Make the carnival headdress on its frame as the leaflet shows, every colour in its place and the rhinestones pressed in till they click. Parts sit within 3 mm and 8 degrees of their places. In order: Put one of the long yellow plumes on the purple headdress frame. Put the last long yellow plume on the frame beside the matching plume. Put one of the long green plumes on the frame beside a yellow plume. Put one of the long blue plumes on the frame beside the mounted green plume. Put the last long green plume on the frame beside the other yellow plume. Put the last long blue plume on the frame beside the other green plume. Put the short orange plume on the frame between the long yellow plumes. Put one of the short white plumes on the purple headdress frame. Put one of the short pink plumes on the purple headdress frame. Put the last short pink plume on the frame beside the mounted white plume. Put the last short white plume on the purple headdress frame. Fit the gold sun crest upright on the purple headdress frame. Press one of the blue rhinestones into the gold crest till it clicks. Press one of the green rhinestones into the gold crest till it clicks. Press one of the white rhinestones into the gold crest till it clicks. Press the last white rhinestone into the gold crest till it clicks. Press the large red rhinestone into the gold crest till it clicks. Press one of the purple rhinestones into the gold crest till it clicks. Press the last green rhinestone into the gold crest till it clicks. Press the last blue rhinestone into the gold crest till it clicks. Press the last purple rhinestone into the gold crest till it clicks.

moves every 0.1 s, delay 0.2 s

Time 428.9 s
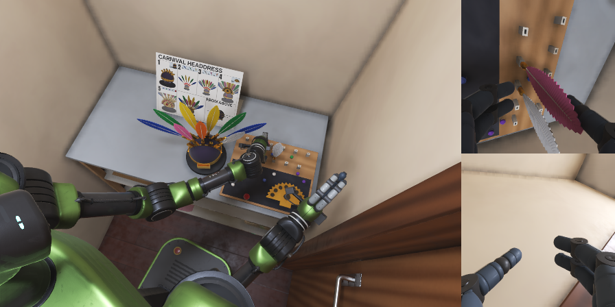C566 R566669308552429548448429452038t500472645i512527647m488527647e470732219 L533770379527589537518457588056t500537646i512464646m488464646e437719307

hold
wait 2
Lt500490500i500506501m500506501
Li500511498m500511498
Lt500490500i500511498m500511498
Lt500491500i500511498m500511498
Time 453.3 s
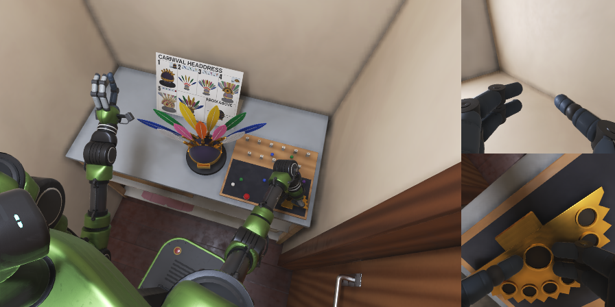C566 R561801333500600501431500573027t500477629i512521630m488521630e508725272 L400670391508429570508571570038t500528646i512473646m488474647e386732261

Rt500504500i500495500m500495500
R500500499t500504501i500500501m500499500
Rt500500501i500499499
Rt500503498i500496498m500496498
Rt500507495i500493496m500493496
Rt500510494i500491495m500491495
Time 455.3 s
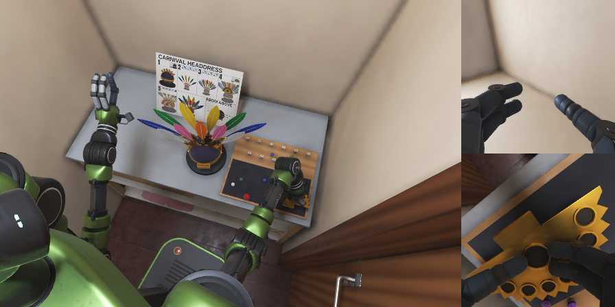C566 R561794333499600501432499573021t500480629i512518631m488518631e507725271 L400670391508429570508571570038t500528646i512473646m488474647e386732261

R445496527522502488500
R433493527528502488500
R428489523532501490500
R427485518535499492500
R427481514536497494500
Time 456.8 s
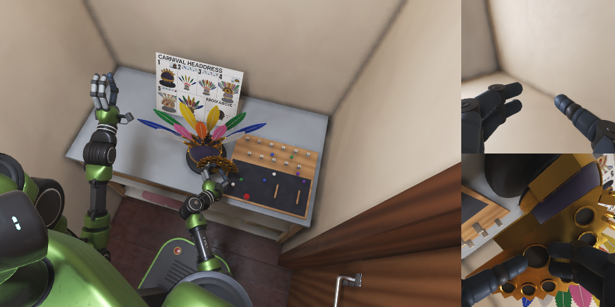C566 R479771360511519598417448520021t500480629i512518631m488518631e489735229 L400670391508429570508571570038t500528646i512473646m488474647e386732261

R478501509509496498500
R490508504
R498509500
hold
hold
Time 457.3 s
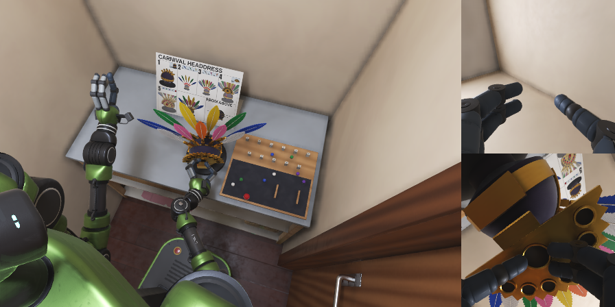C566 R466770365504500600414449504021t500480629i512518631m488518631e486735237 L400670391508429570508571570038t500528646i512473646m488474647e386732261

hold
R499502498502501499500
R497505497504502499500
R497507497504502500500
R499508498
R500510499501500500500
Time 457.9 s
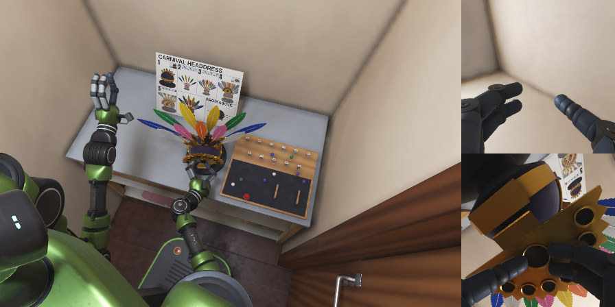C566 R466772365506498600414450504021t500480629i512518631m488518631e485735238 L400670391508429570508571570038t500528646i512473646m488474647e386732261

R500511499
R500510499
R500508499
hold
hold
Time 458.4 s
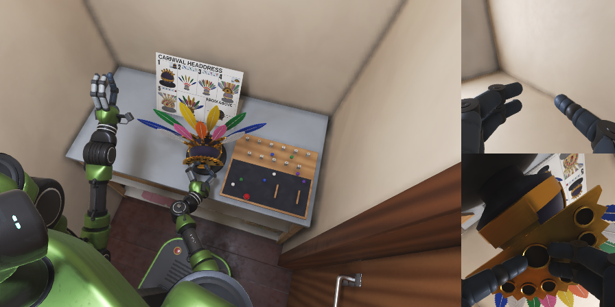C566 R466776365506496600414450503021t500480629i512518631m488518631e484735240 L400670391508429570508571570038t500528646i512473646m488474647e386732261

hold
hold
Rt500505498i500495498m500495498
R500498498t500499500i500499500m500499500
R500498495t500498500i500502500m500502500
R500499491t500497500i500504500m500504500
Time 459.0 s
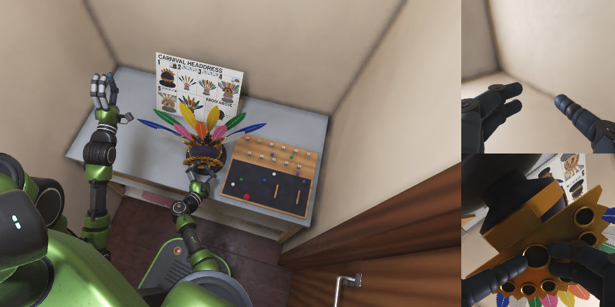C566 R466777365506496600414450503021t500480629i512518631m488518631e484735240 L400670391508429570508571570038t500528646i512473646m488474647e386732261

R499500486t500496500i500505500m500505500
R499500482t500489500i500512500m500512500
R499500479t500491501
R499500479
R499500485t500498500
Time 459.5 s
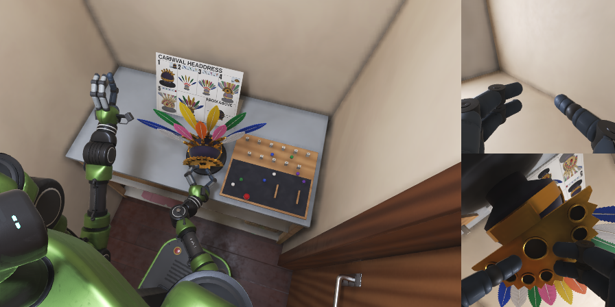C566 R465777359506497600414450503041t500470629i512528631m488528631e486735236 L400670391508429570508571570038t500528646i512473646m488474647e386732261

hold
hold
hold
hold
hold
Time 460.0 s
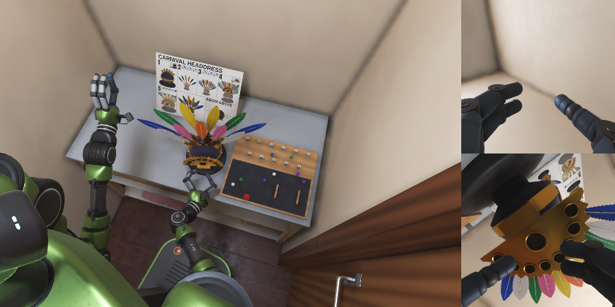C566 R465777355506496600414449503046t500468629i512531631m488531631e488735233 L400670391508429570508571570038t500528646i512473646m488474647e386732261

Rt500495505i500504504m500504504
Rt500482514i500517513m500517513
Rt500468516i500532516m500532516
Rt500465510i500534510m500534510
Ri500520503m500521503
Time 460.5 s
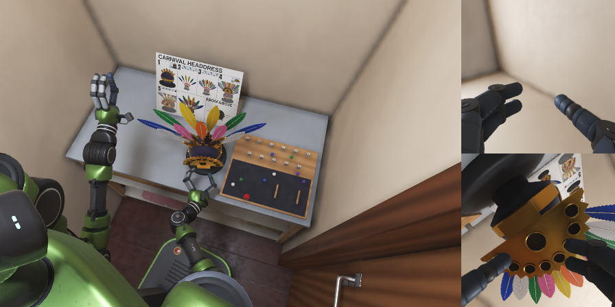C566 R465777355506496600414450503082t500450643i512549644m488549644e488735233 L400670391508429570508571570038t500528646i512473646m488474647e386732261

Rt500488499i500512499m500512499
hold
Ri500503500
R501500499t500503500i500495500m500496500
R509502495498501501500t500512500i500487500m500487500
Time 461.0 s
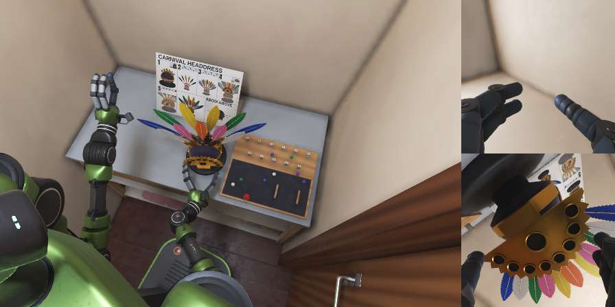C566 R465777356506496600414450503126t500426645i512574646m488574646e488735233 L400670391508429570508571570038t500528646i512473646m488474647e386732261

R519505490495502502500t500512500i500488500m500488500
R537509481489503503500t500511500i500489500m500489500
R552512472483504505500t500511500i500488500m500489500
R563513462479506506500t500511500i500488500m500488500
R565511457477508506500t500511500i500488500m500489500
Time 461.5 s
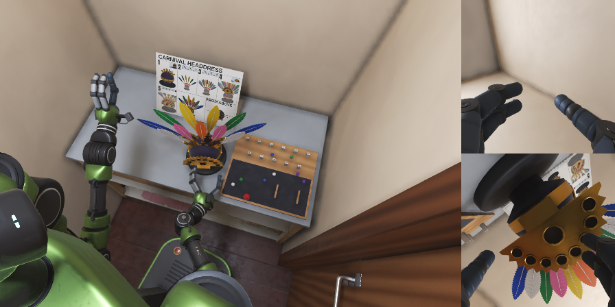C566 R476780350509508599416448512098t500441646i512556647m488557647e492734225 L400670391508429570508571570038t500528646i512473646m488474647e386732261

R563509453476509505500t500511500i500488500m500489500
R561506451475511504500t500511500i500488500m500488500
R558504448474512504500t500511500i500488500m500488500
R557502447473513504500t500511500i500488500m500488500
R555501446471514504500t500512500i500488500m500488500
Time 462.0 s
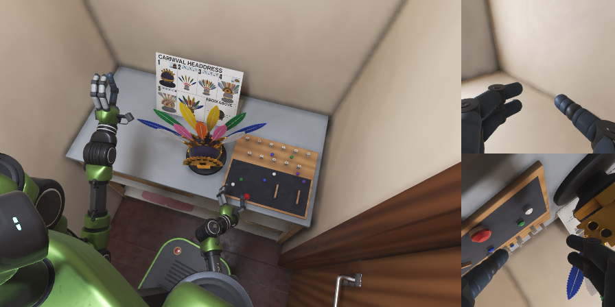C566 R505785330520545587424451542063t500459646i512538647m488539647e491730205 L400670391508429570508570570038t500528646i512473646m488474647e386732261

R555500445469514504500t500512500i500488500m500488500
R555499444468515504500t500513500i500489500m500488500
R555498444467515504500t500506500i500495500m500494500
R553498447467515504500t500506500i500496500m500495500
R550498450469513504500t500504499i500497499m500497499
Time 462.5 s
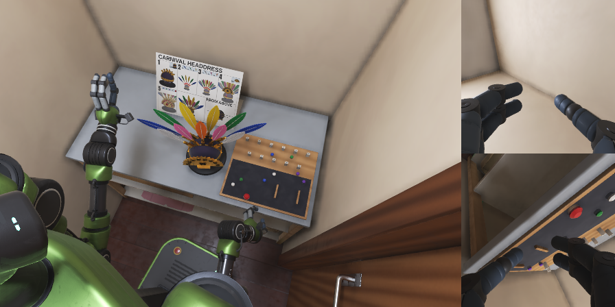C566 R527786307530576557437470572031t500475646i512523647m488524647e481729203 L400670391508429570508570570038t500528646i512473646m488474647e386732261

R542499459474511504500t500502500i500498500m500498500
R533499468480508503500
R521499481488505501500
hold
hold
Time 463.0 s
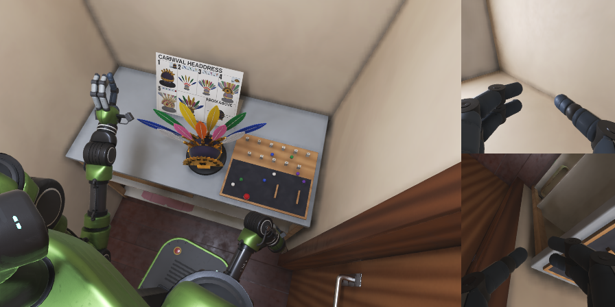C566 R546786287530594519451498587025t500478646i512520647m488520647e477733217 L400670391508429570508571570038t500528646i512473646m488474647e386732261

hold
hold
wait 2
R500500500
hold
R500500500
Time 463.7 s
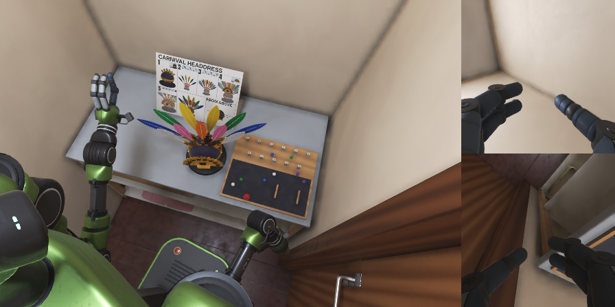C566 R547786286531594516452501588025t500478646i512520647m488520647e477733219 L400670391508429570508571570038t500528646i512473646m488474647e386732261

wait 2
B500499502
B499497509
B498494519
B497491530
B496488540
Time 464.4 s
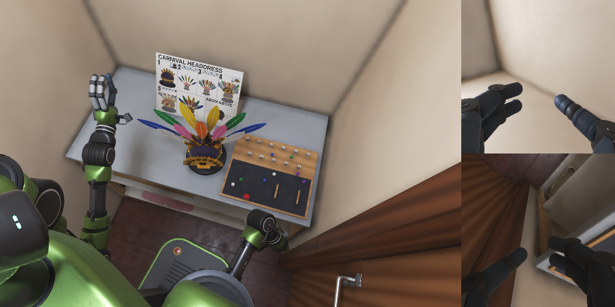C566 R547786289530594516450501586025t500478646i512520647m488520647e479733219 L397670390506429570506571571038t500528646i512473646m488474647e386732259

B495485550
B494482558
B493480565
B493479571
B493478576
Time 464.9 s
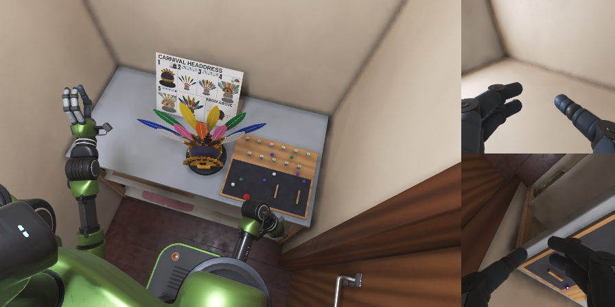C566 R542786305526594522434501575025t500478646i512520647m488520647e489733223 L376670374492429570492571570038t500528646i512473646m488474647e390732245

B493476579
B493475580
B493476579
R501500500 B493477578
B493478575
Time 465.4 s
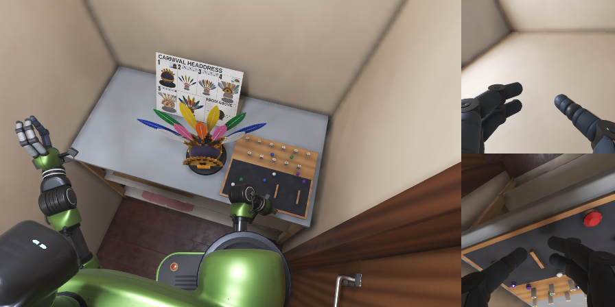C566 R530786326519594529415501553025t500478646i512520647m488520647e502733233 L350670344472429565472571565038t500528646i512473646m488474647e402732225

B493479570
B493481564
B494483557
B495485548
B496488538
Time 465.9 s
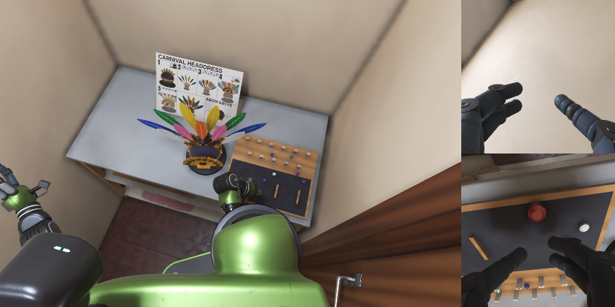C566 R514786342511594533404501529025t500478646i512520647m488520647e510733245 L335670313457429556457571556038t500528646i512473646m488474647e415732211

B497491528
B499495518
hold
hold
hold
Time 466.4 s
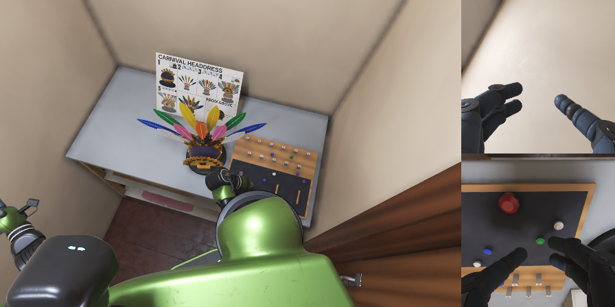C566 R507786346508594533402501520025t500478646i512520647m488520647e513733249 L332669302452429551451570552038t500528646i512473646m488474647e421732207

hold
hold
hold
R507500502497501501500
R515501506494503503500
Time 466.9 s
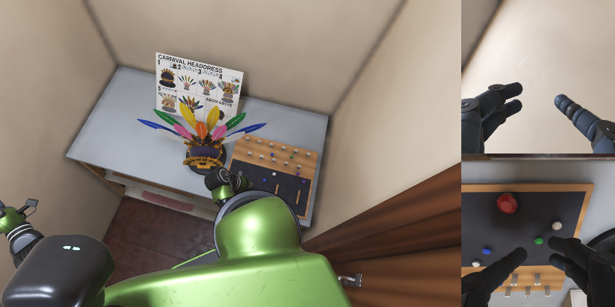C566 R507786346508594533402501520025t500478646i512520647m488520647e513733249 L332670302452429551452571552038t500528646i512473646m488474647e421732207

R532505514489504505500
R548510521485505507500
R558511523483504508500
R559509520484503509500
R552506514487502509500
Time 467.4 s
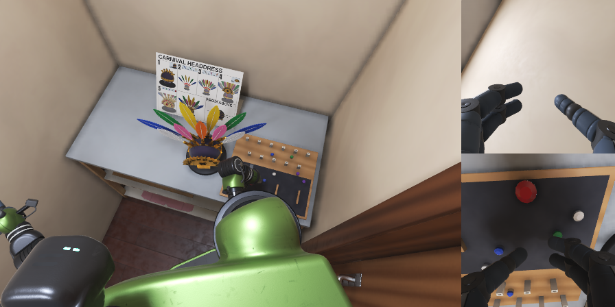C566 R519789351503598519403498525025t500478646i512520647m488520647e508734257 L332670302452429551452571552038t500528646i512473646m488474647e421732207

R541504509490502508500
R524509504494501504500
R510515500
R501514498
hold
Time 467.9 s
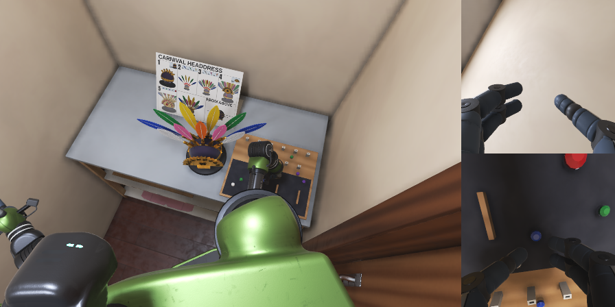C566 R537793356491600502405491529025t500478646i512520647m488520647e508735275 L332670302452429551452571552038t500528646i512473646m488474647e421732207

hold
hold
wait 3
R500498499
hold
hold
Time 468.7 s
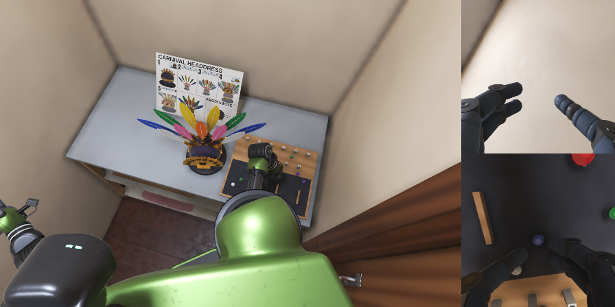C566 R537795356492600502405492529025t500478646i512520647m488520647e508735275 L332670302452429551452571552038t500528646i512473646m488474647e421732207

hold
R499505498t500505500i500496500m500495500
R499509498t500506500i500495500
R499510497t500506500i500495500m500494500
R499506499t500506500i500495500m500494500
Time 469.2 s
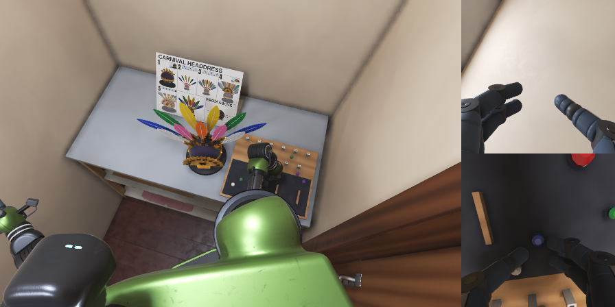C566 R537797356492600502405492529018t500482646i512517647m488517647e508735275 L332670302452429551452571552038t500528646i512473646m488474647e421732207

Rt500506500i500495500m500494500
Rt500506500i500495500m500494500
Rt500506500i500495500m500494500
Rt500502500i500499500m500494500
Rt500503498i500497499m500498499
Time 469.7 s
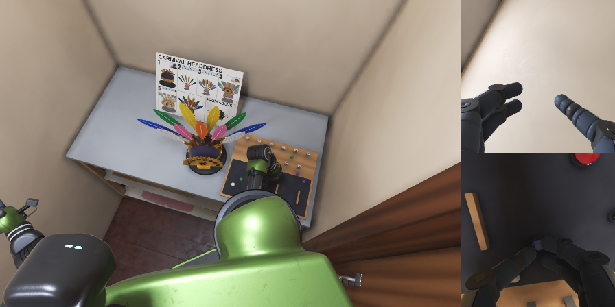C566 R536798356492600502405492529003t500490646i512511647m488509647e508735275 L332670302452429551452571552038t500528646i512473646m488474647e421732207

Rt500506497i500494498m500497498
Ri500494497
Ri500494498m500498499
hold
Ri500494498
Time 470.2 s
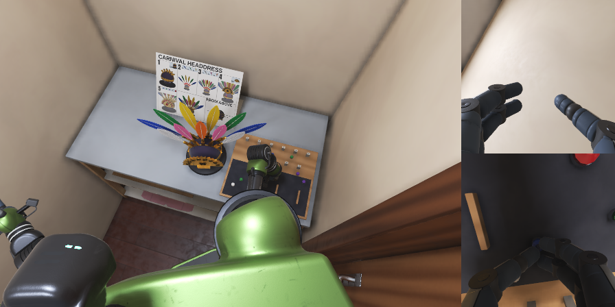C566 R536798356492600502405492529000t500493645i512510647m488504645e508735275 L332670302452429551452571552038t500528646i512473646m488474647e421732207

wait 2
R501499499 L504502508497502501500t500494500i500504500m500505500
R501498499 L508505519493504502500
R500495499 L517512535487507503500t500494500i500504500m500505500
R500491499t500505498 L526519545482510504500t500494500i500504500m500505500
R501483499499500501500t500506498m500498499 L535526551478512506500t500494500i500504500m500505500
R501476499500500501500t500507497i500493497m500497499 L541531552475514507500t500494500i500504501m500505500
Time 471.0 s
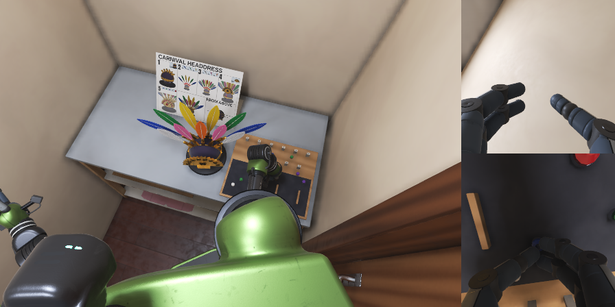C566 R536797356492600502405491529000t500493645i512510647m488504645e508735275 L336672310456434561452574547027t500522646i512477646m488478647e418733208

R491479500505500498500t500507497 L546534549474516508500t500494500i500504501m500505500
R478488501513499494500t500508496i500491496m500496498 L549536546473516508500t500494500i500505500m500505500
R463495501523497489500 L551537542473517508500t500494500i500506500m500505500
R454497500532495486500 L552537539474517509500t500494500i500506500m500505500
R452496498537492484500 L553537536474517509500t500494500i500506500m500505500
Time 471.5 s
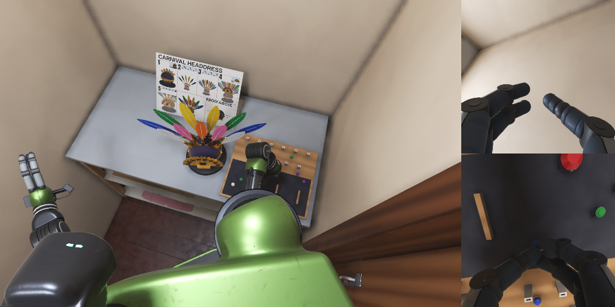C566 R534791356494600508404492528000t500494644i512511647m488503645e508735271 L353686332476455586452583529013t500514646i512483647m488485647e413734211

R455495496538489483500 L555538534474518509500t500495500i500506500m500506500
R458495495538487483500 L557538532473518509500i500506500m500506500
R461495494538485484500 L559537531473518509500i500506500m500505500
R462494493538484485500 L561537529473518510500t500497499i500503499m500503499
R463493492538483486500 L562537527474518510500t500495497i500504498m500504498
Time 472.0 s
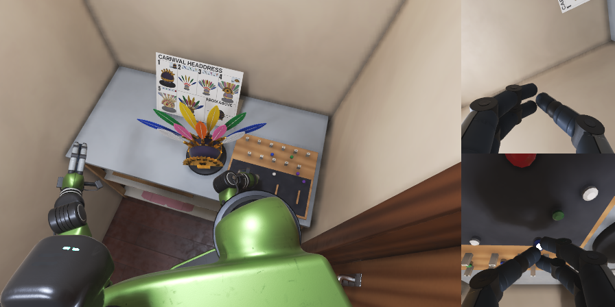C566 R513788357514578561401508514000t500494644i512511647m488503645e516731243 L380706350507496600445583507000t500505646i512492647m488494647e405735222

R461491490538482486500 L562536525474518510500t500494497i500504498m500504498
R460489488538482487500 L563536523474518510500t500491496i500507497m500507497
R459487488536483490500 L564535521473518510500t500495498i500504498m500504498
R459486488532485492500 L566534520473518510500t500499500i500501500m500501500
R463486490525489495500 L567533518474519510500
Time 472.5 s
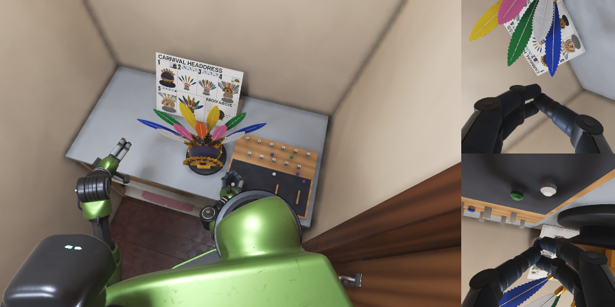C566 R496784354506529596404527498000t500494644i512511647m488503645e527730247 L408723362530537588432573492000t500503645i512495646m488495646e405733242

R470488495517494497500 L568533516474519510500t500500499i500501500
R483492505509497499500 L569532514474518511500t500500499i500500499m500501499
R495496512 L570531513474518511500i500501499
R501498512 L569529511475517510500t500498499m500502499
L566527509477516510500t500497499i500502499
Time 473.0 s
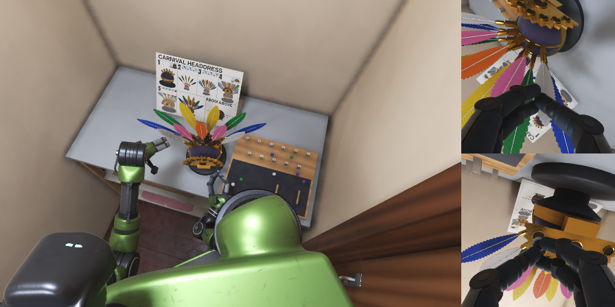C566 R482778352495499600406534496000t500494644i512511647m488503645e523733254 L438740369541573555418556487000t500505645i512495646m488495646e415724267

L561524506479515509500
L555522504481513508500
L547520502484511506500
L539518501487509505500
L529515500491506504500
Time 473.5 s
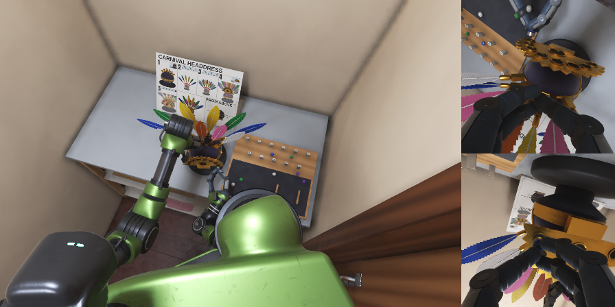C566 R483778355495499600406534495000t500494644i512511647m488503645e522733254 L466752372538591517409540491000t500504645i512495646m488495646e431706287

L521514499494504503500
L516521499497502501500
L513528499
L510528499
L507522499
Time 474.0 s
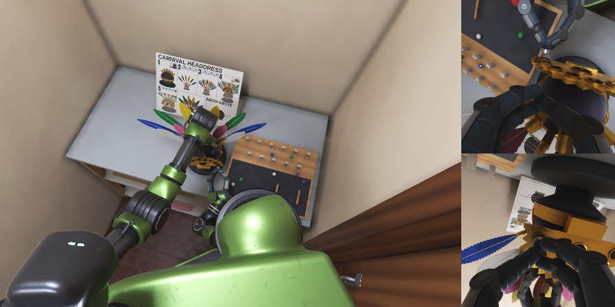C566 R483778355495499600406534495000t500494644i512511647m488503645e522733254 L478760373534594503406534494000t500504645i512495646m488495646e439693294

L505516498
L504513496
L503509494
L502506493
L500503494
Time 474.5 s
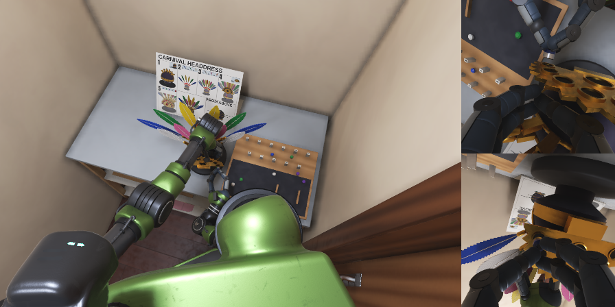C566 R483778355495499600406534495000t500494644i512511647m488503645e522733254 L481769373534594503406534494000t500504645i512495646m488495646e441689297

hold
hold
hold
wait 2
L499499498
R499500498 L498499498
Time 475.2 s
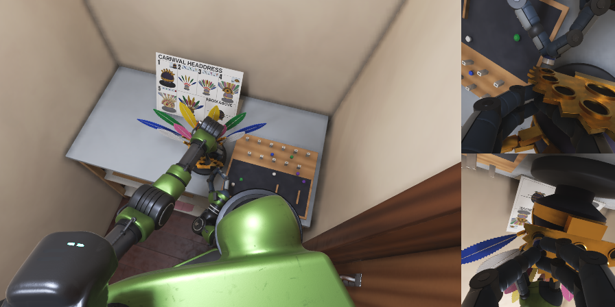C566 R483778355495499600406534495000t500494644i512511647m488503645e522733254 L482771371534594503406534494000t500504645i512495646m488495646e441690296

hold
hold
R499499499
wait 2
R499499502499499500500 L498498495
R499498505499498499500 L497498492
R499498505499498499500 L497499491
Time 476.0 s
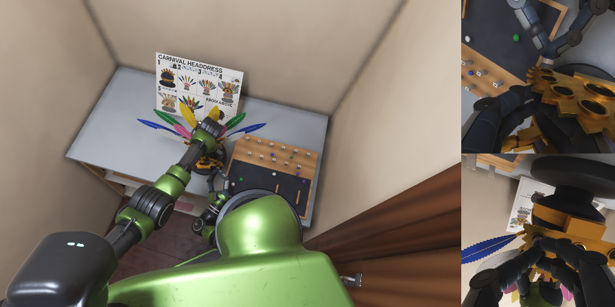C566 R483778355495499600406534495000t500494644i512511647m488503645e522733254 L481771371534594503406534494000t500504645i512495646m488495646e441691295

R499499504
R500499503 L499499496
L500499497
hold
hold
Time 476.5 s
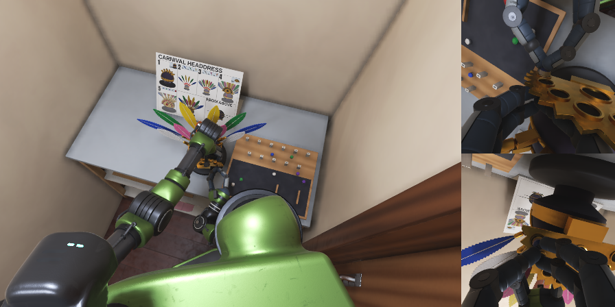C566 R483778357493500600407535493000t500495644i512511647m488503645e521733253 L481771369534594504406535494000t500504645i512495646m488495646e440696292

hold
R500498502500498500500t500515491i500483492m500490495
R501498503499496500500t500525484i500475487m500482490 L499499497
R501497504499496500500t500529479i500470483m500479487 L499499495
R500498505 L499500494
